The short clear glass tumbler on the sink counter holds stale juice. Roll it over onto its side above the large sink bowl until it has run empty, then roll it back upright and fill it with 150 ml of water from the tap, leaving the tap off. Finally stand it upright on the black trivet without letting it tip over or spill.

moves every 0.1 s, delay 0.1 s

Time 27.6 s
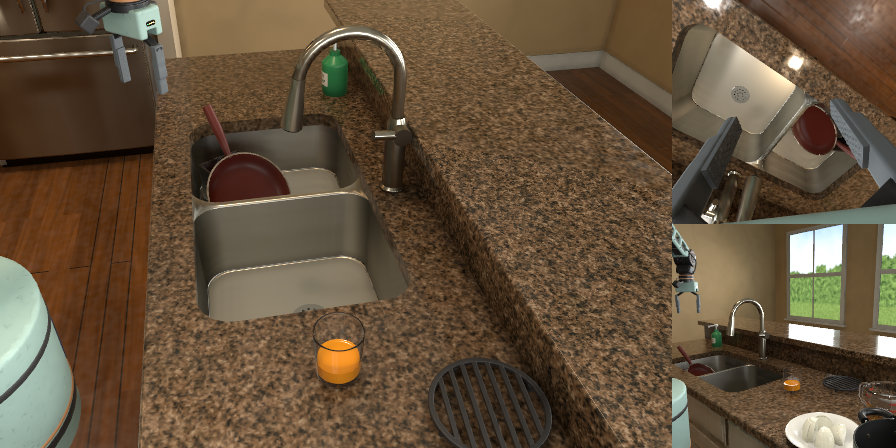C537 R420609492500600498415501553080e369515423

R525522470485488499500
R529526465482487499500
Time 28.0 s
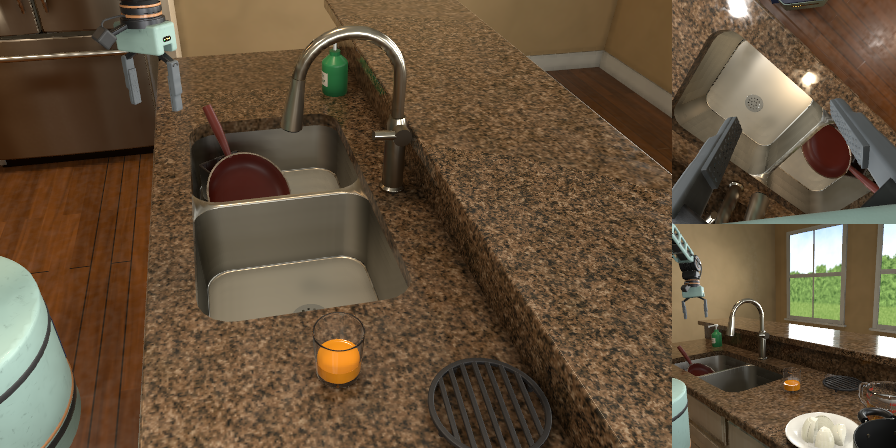C537 R429618481503598479408511539080e374517428

R534528459480484498500
R535528460480484498500
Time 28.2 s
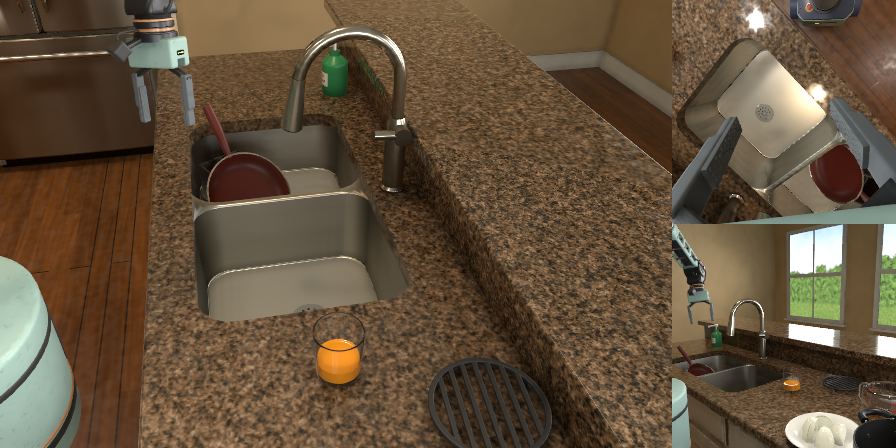C537 R434621476505596471406514532080e378519431

R535528460480484498500
R535528460480485498500
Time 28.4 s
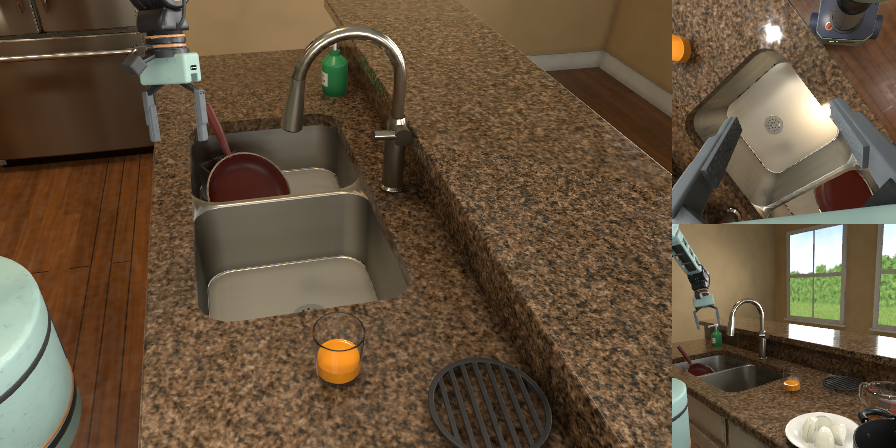C537 R439626470509592461404518521080e381521435

R535528460480485499500
R535527461480485498500
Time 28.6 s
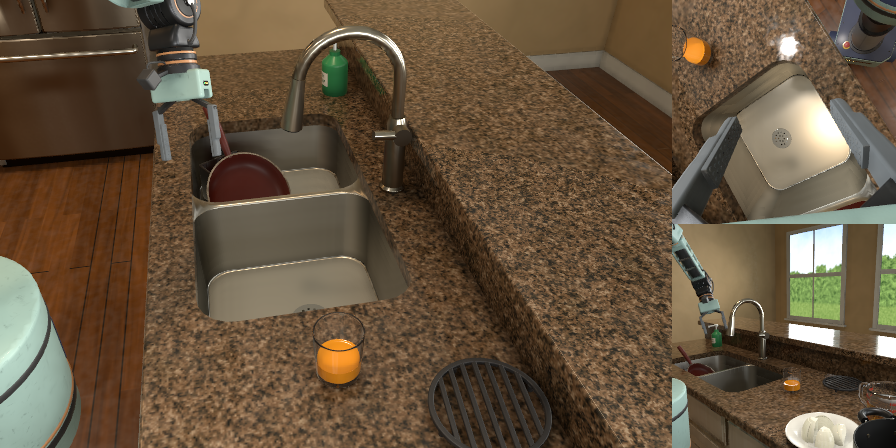C537 R445631463513587452403521511080e385523438

R536526462480484498500
R536526462480484498500
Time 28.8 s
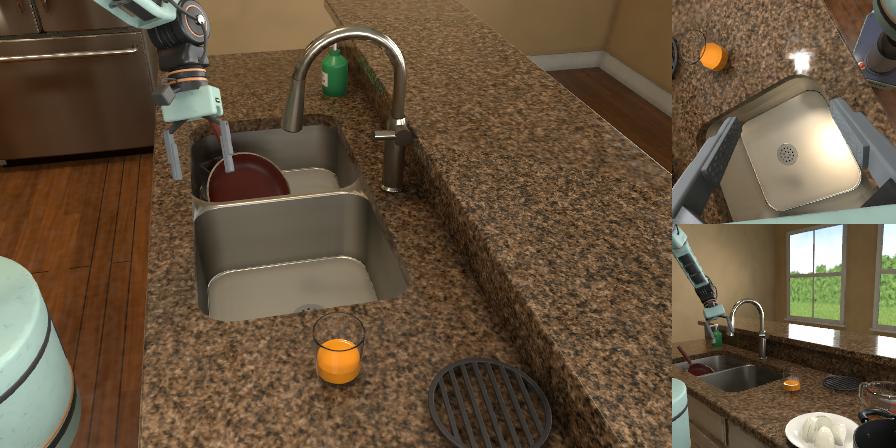C537 R451635457518581444402522500080e389526442

R536526462480484499500
R536526463480484499500
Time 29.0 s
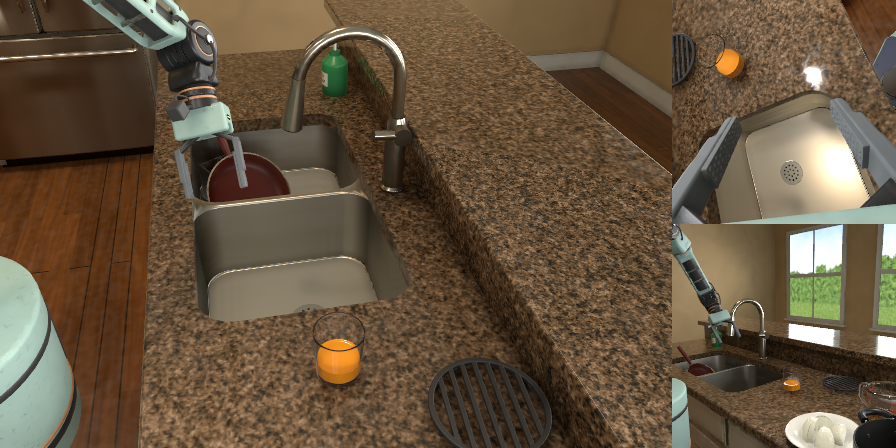C537 R457639451524574437403522489080e393529446

R537526463480484498500
R537526464481484498500
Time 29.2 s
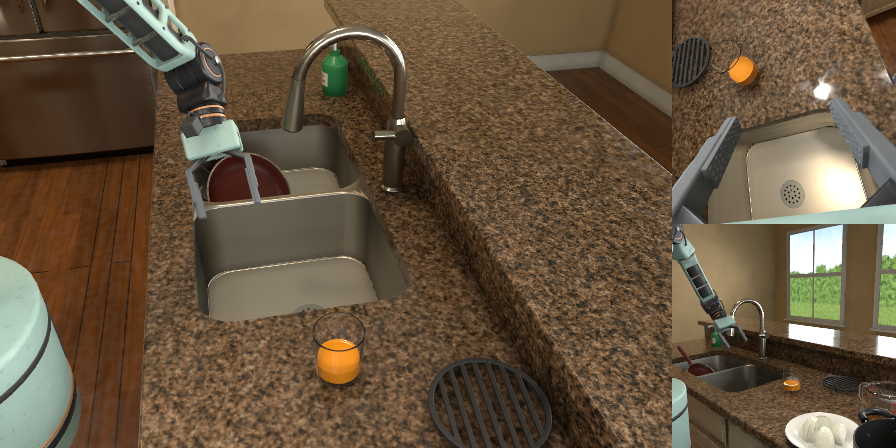C537 R463644444530567432405520478080e397533450

R537526464481484498500
R537525465481484498500
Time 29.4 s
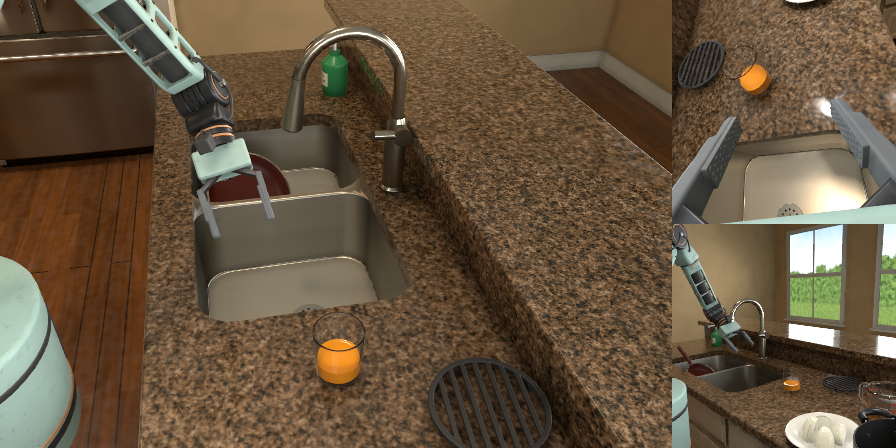C537 R469648439537558428407518467080e400537454

R536525465480484498500
R536525466480484498500
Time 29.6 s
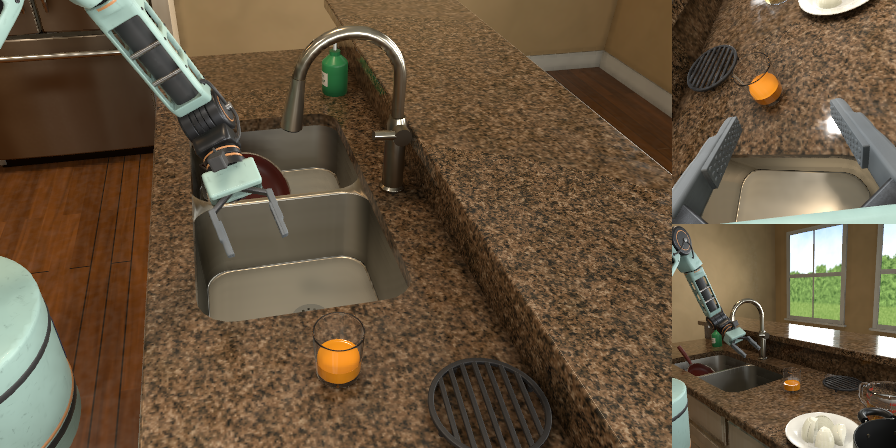C537 R475652433544550425411515458080e404543458

R535525467481485498500
R532523471483486498500e525540520
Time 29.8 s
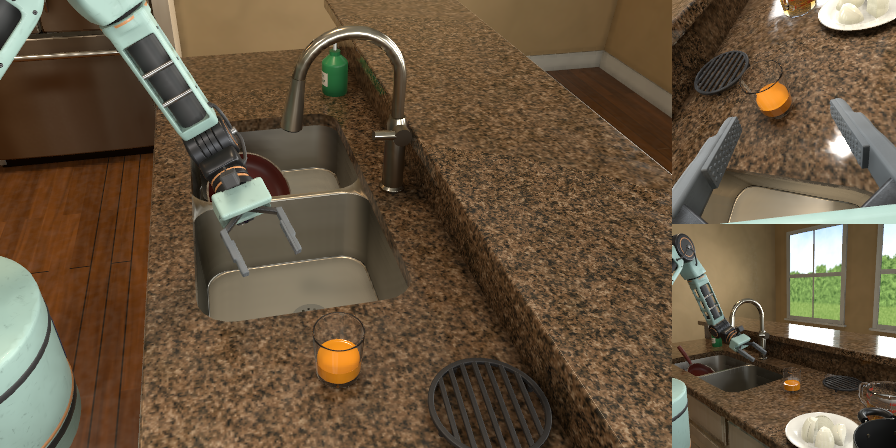C537 R482657426552539424416509447080e409550463

R528519475485488499500e522536516
R521514481489491499500
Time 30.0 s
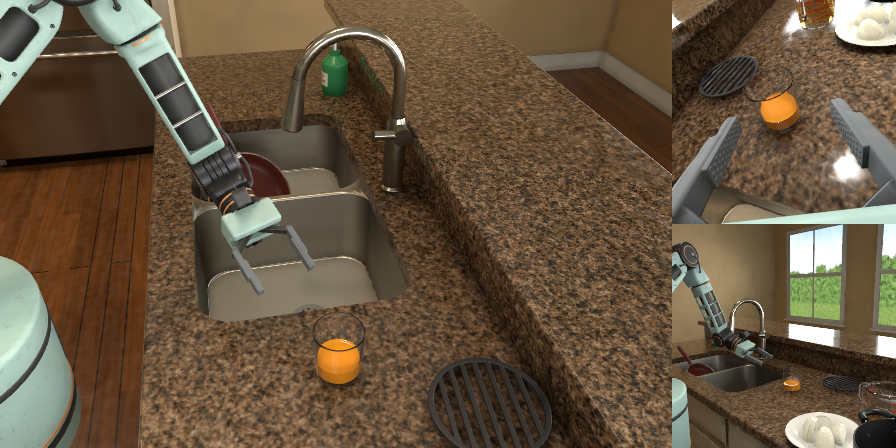C537 R486660422557533425419505442080e413556465

R515510486492493499500
R508506493
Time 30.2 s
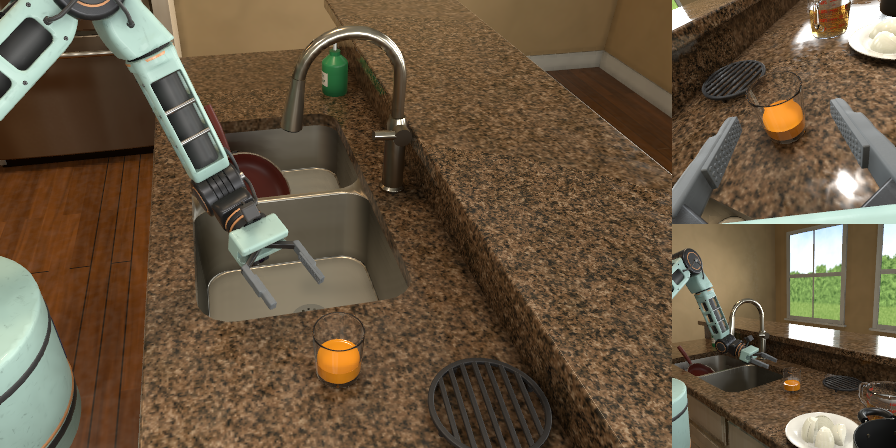C537 R489662419560528425422501437080e415560467

hold
hold
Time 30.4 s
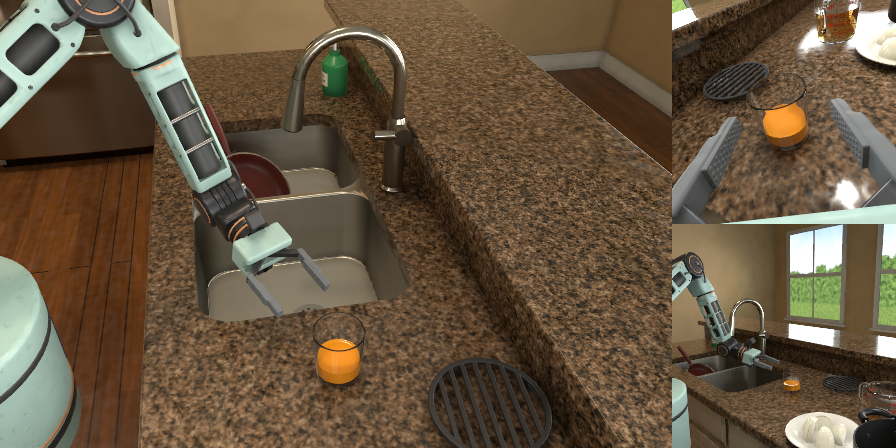C537 R491664418562526426424500435080e415561468

hold
R501503498
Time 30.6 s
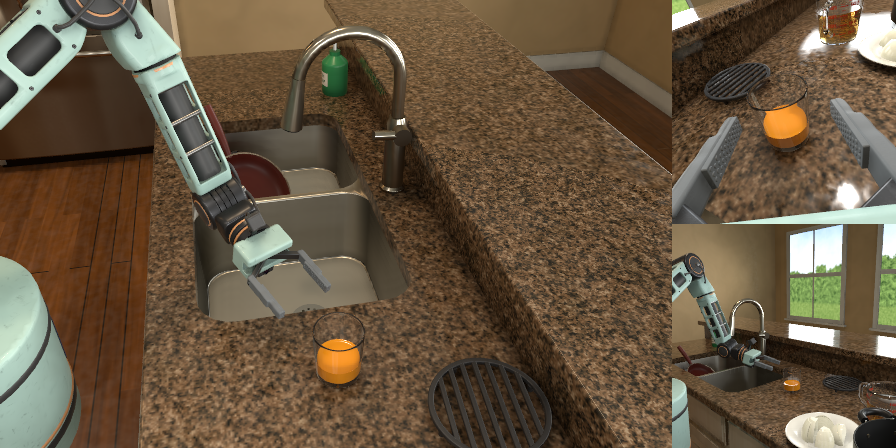C537 R491664418563526426424500435080e415561468

R503507497
R507515494
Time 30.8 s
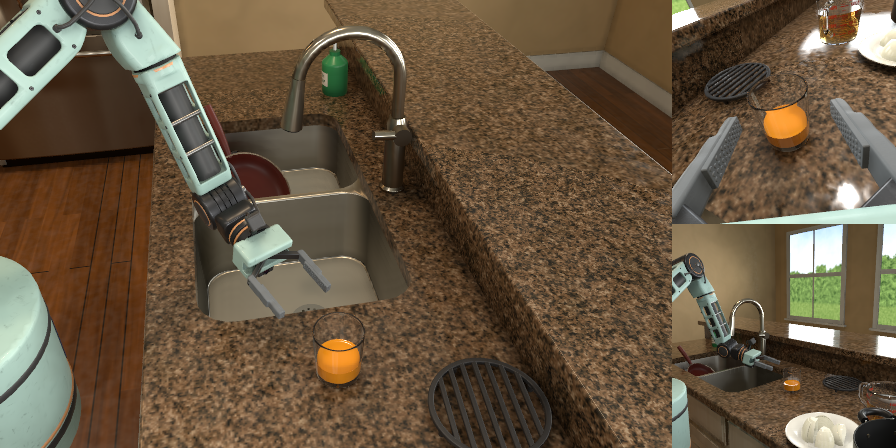C537 R491664418563526426424500435080e416562468

R511523493
R514531490
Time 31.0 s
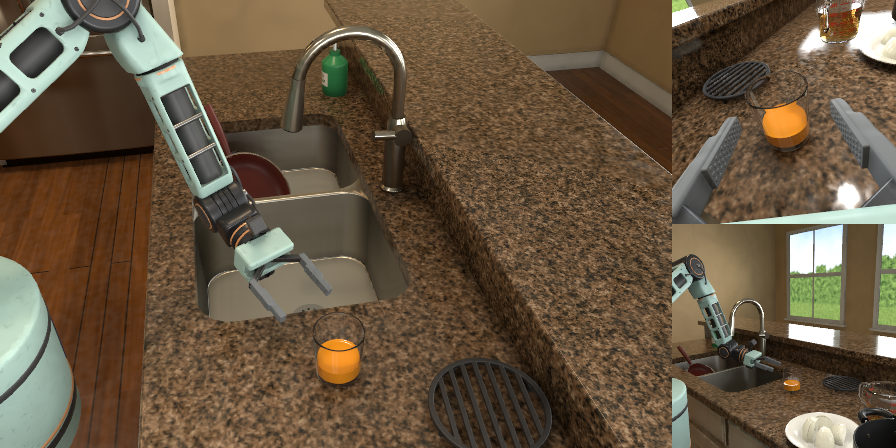C537 R492666417562526426424500435080e418565468

R517537488
R518536485
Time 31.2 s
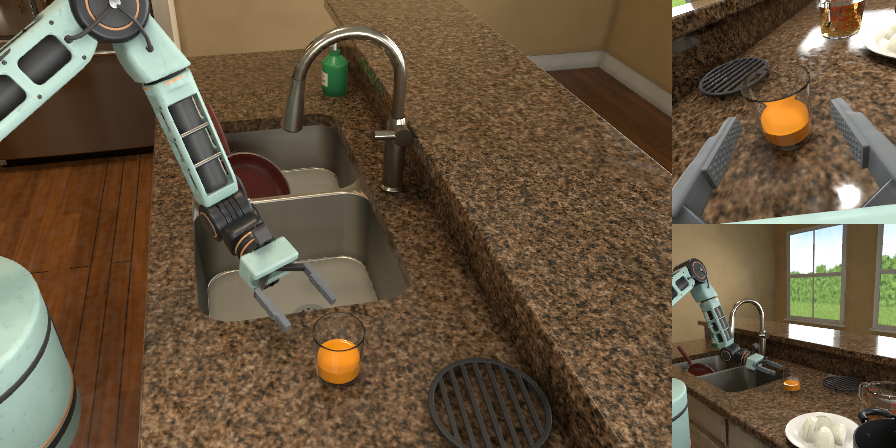C537 R494672415562526426424500435080e421571469

R519532483
R520523481
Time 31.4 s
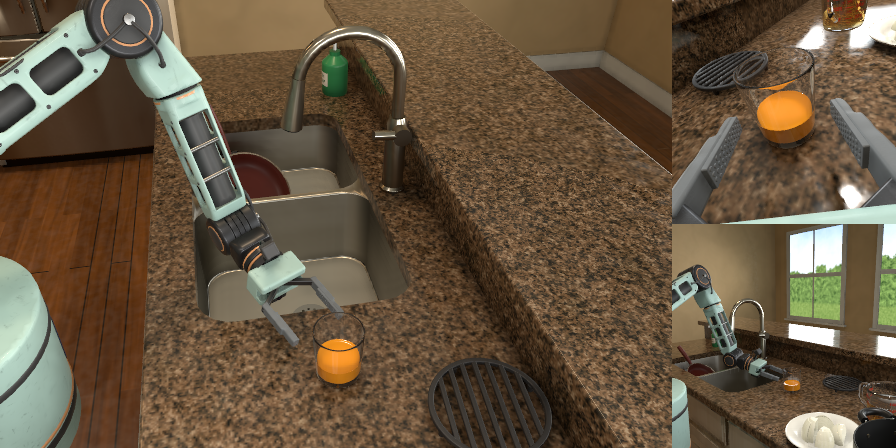C537 R497678413562526426424500435080e425577469

R520515479
R520509477
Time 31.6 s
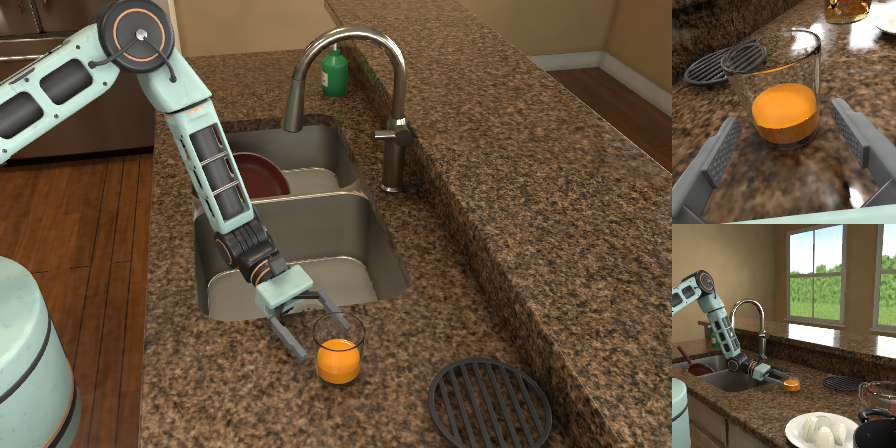C537 R501682410562526426424500435080e428580468

R520505477
R518503478
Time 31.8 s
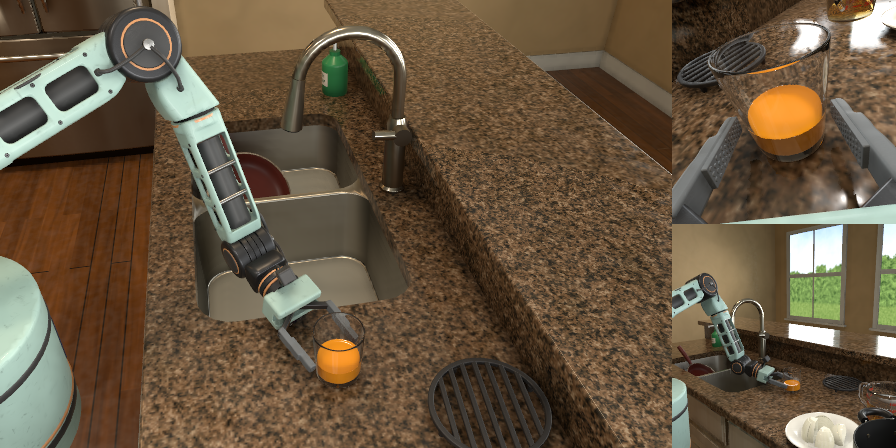C537 R504683406562526426424500435080e430582466

R516502481
R512501486
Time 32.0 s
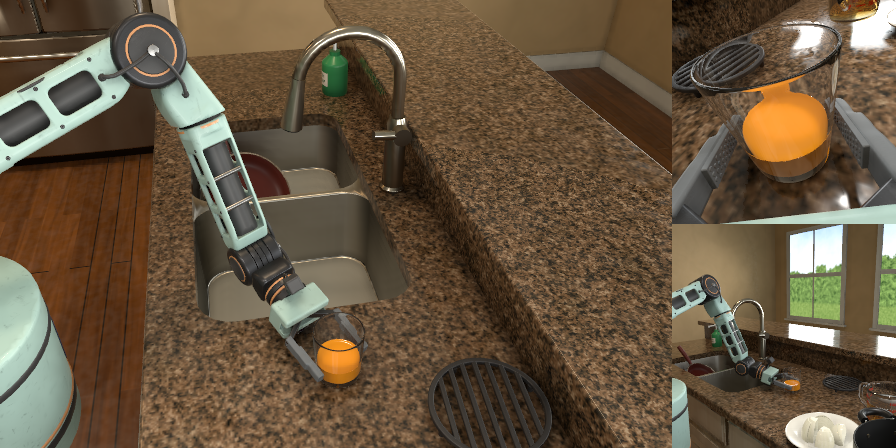C537 R507684403562526426424500435080e432583464

R508501490
R504500495
